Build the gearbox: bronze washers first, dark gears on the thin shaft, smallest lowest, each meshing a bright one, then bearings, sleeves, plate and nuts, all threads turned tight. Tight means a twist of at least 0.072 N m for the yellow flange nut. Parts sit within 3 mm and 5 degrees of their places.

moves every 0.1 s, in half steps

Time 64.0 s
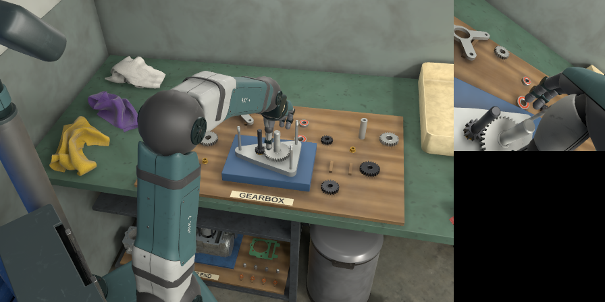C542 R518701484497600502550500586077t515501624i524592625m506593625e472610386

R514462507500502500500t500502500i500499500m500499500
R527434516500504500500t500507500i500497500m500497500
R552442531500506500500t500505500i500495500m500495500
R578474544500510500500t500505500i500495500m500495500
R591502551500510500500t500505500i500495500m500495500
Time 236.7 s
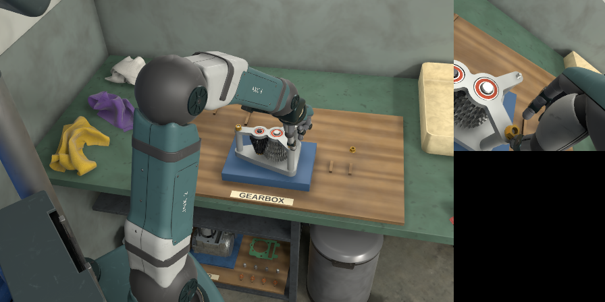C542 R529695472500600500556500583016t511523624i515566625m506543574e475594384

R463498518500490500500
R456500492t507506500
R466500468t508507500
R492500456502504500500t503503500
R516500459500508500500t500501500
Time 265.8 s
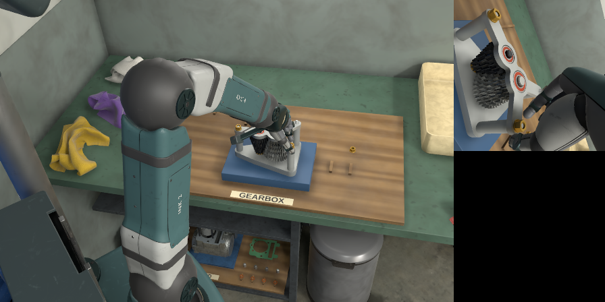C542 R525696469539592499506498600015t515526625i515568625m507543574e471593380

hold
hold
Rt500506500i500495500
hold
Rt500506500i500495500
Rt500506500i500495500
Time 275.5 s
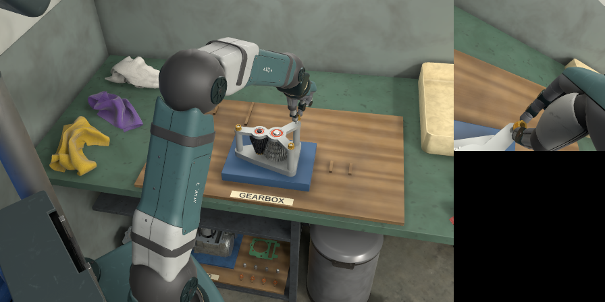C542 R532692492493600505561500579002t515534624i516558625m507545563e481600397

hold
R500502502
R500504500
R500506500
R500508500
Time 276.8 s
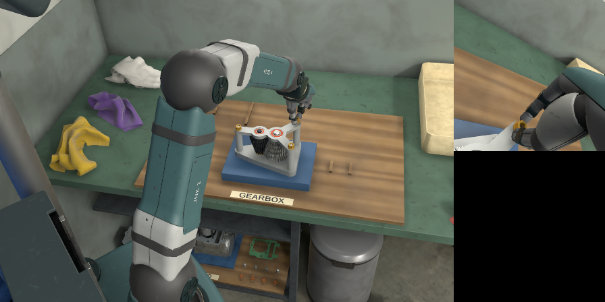C542 R531694492493600505560500580004t515533624i516558626m507545563e481600398

Rt500496500i500504500
Rt500494500i499508500m500500502
Rm500499505
Rt500498500m500499504
Rm500499507
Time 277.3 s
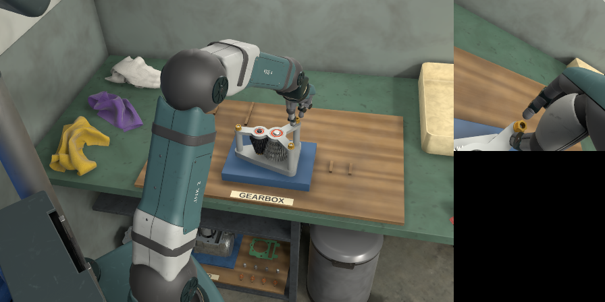C542 R531694492493600505560500580013t515527624i515567626m507544567e481600398

Rm500500504
Rm500501504
R500500500498496498500m500500502
R498500502496490494500t500499500m499500502
R498500502494484492500m499500502
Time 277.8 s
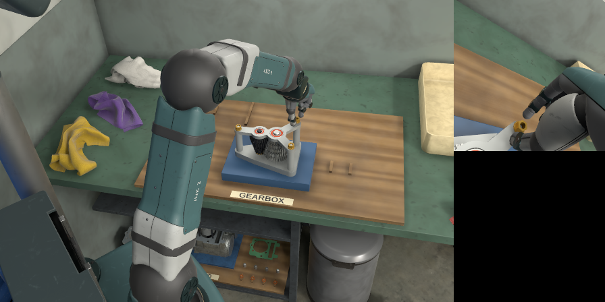C542 R531695492496600503557500582013t515528624i515567626m506543572e481600398

R498500502495484490500m500500502
R498500502494486492500
Rm500500501
R500500500
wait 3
R502500498
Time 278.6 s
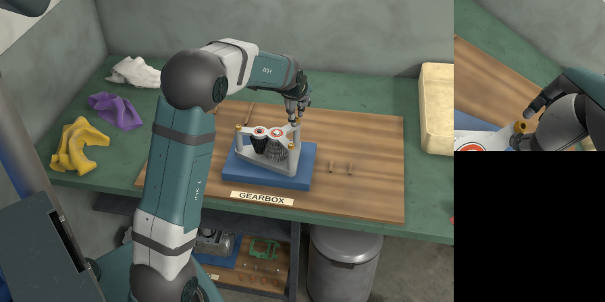C542 R531695493500600500550500587013t515527624i515567626m506543574e481600398

R515500491500504500500
R527500487500506500500
R522500509
R504500534500498500500
R480500535500492500500
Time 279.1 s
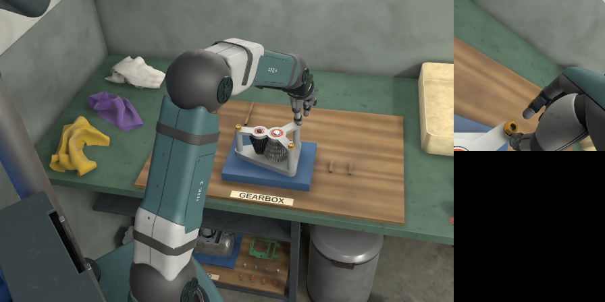C542 R535695494500600500552500586015t514526624i515567626m506543574e483602400

R461500516500492500500
R457500490502494500500t507506500
R466500466t507508500
R495500454500504500500t502503500
R520500459500508500500
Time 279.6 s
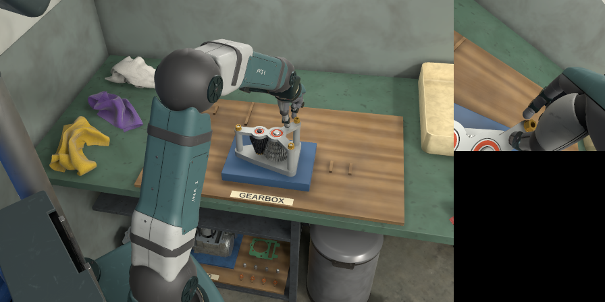C542 R527695490500600501549499587013t516528624i515568626m506543574e479599396

R539502488500508500500t499499500i500498499
R546502509498506500500i500493498
R532500532498502500500i500493498
R507500546500496500500i500498500
R480500535500494500500i500500501
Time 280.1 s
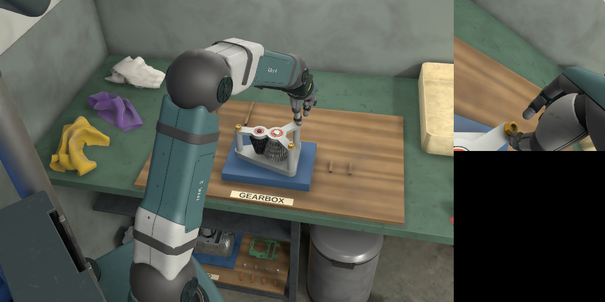C542 R535695494500600500551500586014t514525625i515565625m506543574e483602400

R461500516500492500500
R457500490t507506500
R468500466t506508499
R495500454500504500500t502503500
R520500461500508500500t499500500
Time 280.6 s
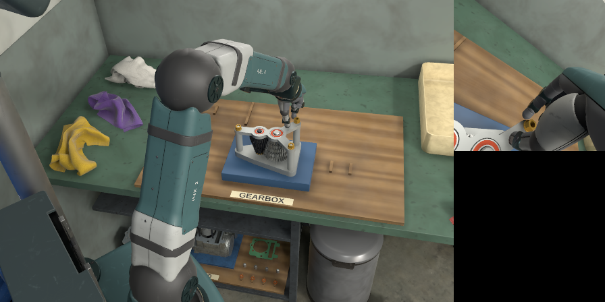C542 R527695490500600500549500587012t516528624i515567626m506543574e479599396

R537500488500508500500t499499500i500499499
R548502507500506500500i499494498
R532502530500502500500i500494498
R507502546500498500500i500498500
R480500535500494500500
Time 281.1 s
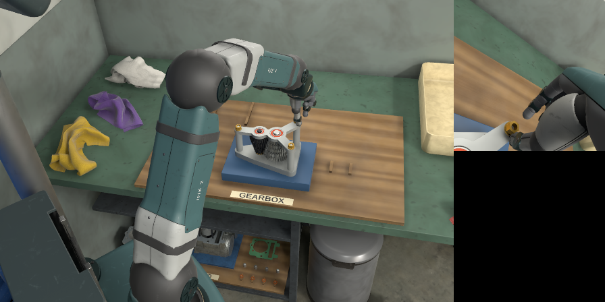C542 R534695494500600500551500586015t513525625i515566625m506543574e483602400

R463498516500492500500i500500501
R459500490500494500500t507506500
R468500466t506508499
R495498454500504500500t502503500
R518498461500508500500t499500500
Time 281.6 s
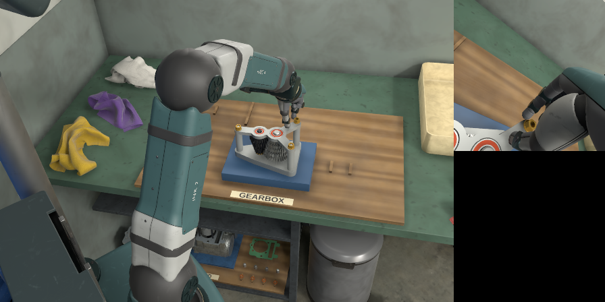C542 R527695490500600500549500587012t517528624i516567626m506543574e479599396

R537502488500508500500
R548502507i499494498
R534500530i500493498
R507502546500498500500i500498499
R480500537500494500500i500501500
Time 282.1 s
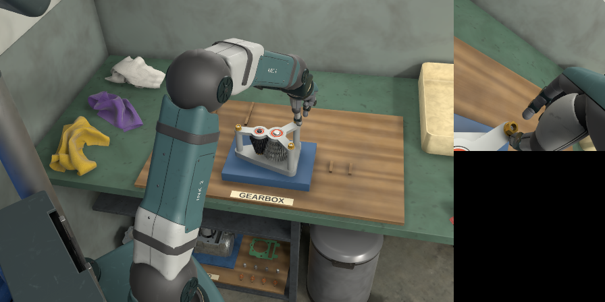C542 R535695494500600500551500586014t513525625i515565625m506543574e483602400

R463498516500492500500
R459500488t507506499
R468500466t507508499
R493500454500502500500t503503499
R518500461500506500500t500501500
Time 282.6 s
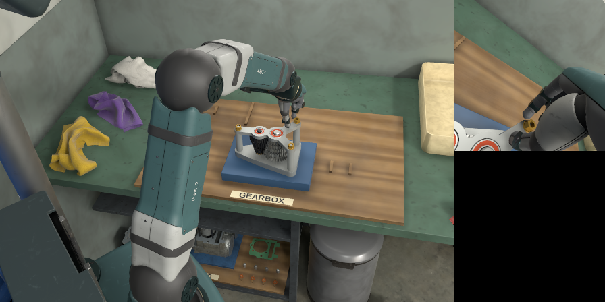C542 R527695490500600500549500587013t516528624i516568625m506543574e479599396

R537502488500508500500t499499500
R548502503500508502500i499493499
R534500508i499493499
Ri500498500
R504500500
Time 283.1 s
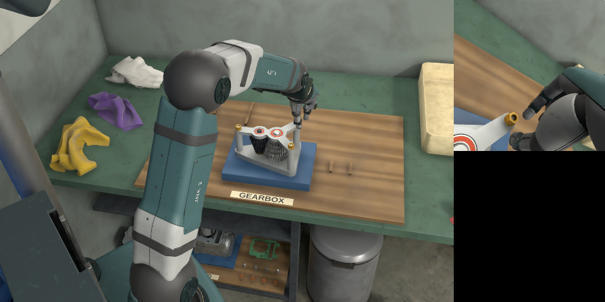C542 R535695490500600500553500585012t516527624i515566625m506543574e482600398

hold
R502500500500500500500
hold
R499498510500498500500
R500500532500496500500
